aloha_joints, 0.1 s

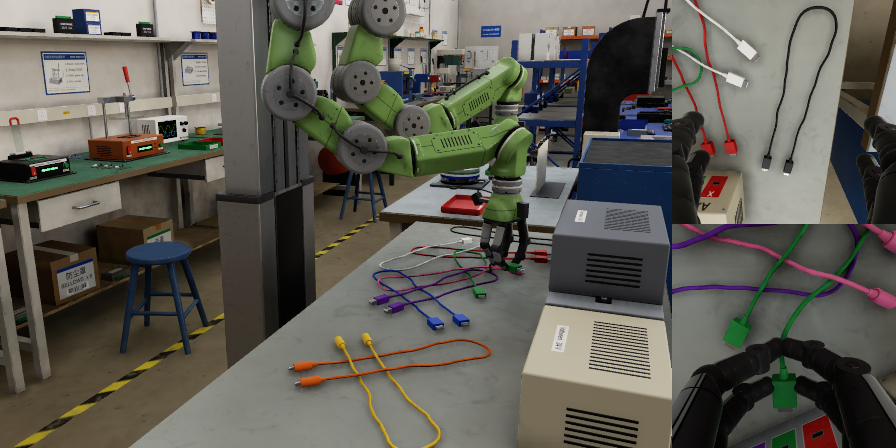R joints -32 -10 50 57 40 -118 12, 432 23 70, 0 0 -100, 50 87 0, 0, tips 19 -6 145, 18 4 145, -18 15 145, -18 -16 145. L joints 41 -19 58 79 76 -165 -56, 360 439 191, 0 -1 -100, 0 100 -1, 126, tips 18 74 147, 18 -74 147, -18 -74 147, -18 74 147. Torso joints 810. Base. Camera 622 -1275 487, -39 88 -25, 92 40 -2
[0.717, -0.323, 1.015, 1.373, 1.321, -2.881, -0.972, 1.00, 0.018, 0.074, 0.147, 0.018, -0.074, 0.147, -0.018, -0.074, 0.147, -0.018, 0.074, 0.147, -0.562, -0.177, 0.871, 0.989, 0.696, -2.068, 0.215, 0.00, 0.019, -0.006, 0.145, 0.018, 0.004, 0.145, -0.018, 0.015, 0.145, -0.018, -0.016, 0.145, 0.810, 0.000, 0.000, 0.000]

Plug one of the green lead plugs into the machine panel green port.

[0.717, -0.324, 1.015, 1.374, 1.321, -2.881, -0.972, 1.00, 0.018, 0.074, 0.147, 0.018, -0.074, 0.147, -0.018, -0.074, 0.147, -0.018, 0.074, 0.147, -0.543, -0.184, 0.858, 1.021, 0.708, -2.088, -0.019, 0.00, 0.019, 0.023, 0.126, 0.018, -0.036, 0.114, -0.018, -0.026, 0.119, -0.018, 0.025, 0.119, 0.810, 0.000, 0.000, 0.000]
